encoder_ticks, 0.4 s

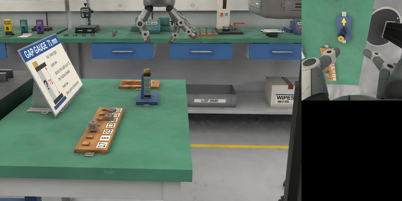R joints -39 40 -55 127 39 48 115, 476 -61 1093, 0 0 -100, -100 1 0, 60, tips 0 -43 176, 30 125 157, 0 41 178, -30 122 160. Torso joints 979. Base. Camera 441 1365 1298, 5 -95 -30, -100 -5 -1
1600,2498,1418,3488,2496,2598,3361,60,0,-43,176,30,125,157,0,41,178,-30,122,160,979,0,0,2048

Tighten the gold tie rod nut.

done
